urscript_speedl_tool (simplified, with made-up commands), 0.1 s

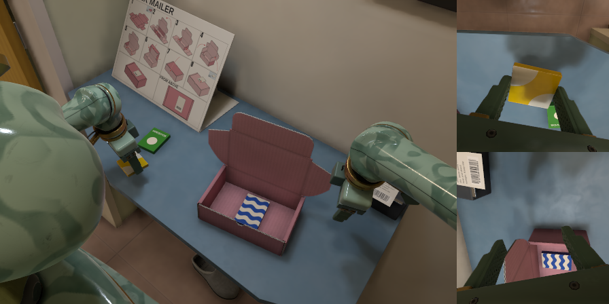R 252 588 416, 4 96 26, -31 26 -91, 75. L -221 684 583, 14 98 11, -64 0 76, 57. Base. Camera 761, 2 74 67, 100 -3 0

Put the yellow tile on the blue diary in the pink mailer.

right: speedl(in_tool([0.000, 0.000, 0.000, 0.00, 0.00, 0.00]), a=5)
right: rq_move(81)
left: speedl(in_tool([-0.099, -0.184, -0.049, -0.15, -0.06, -0.39]), a=5)
left: rq_move(136)
set_base([0.000, 0.000, 0.00])
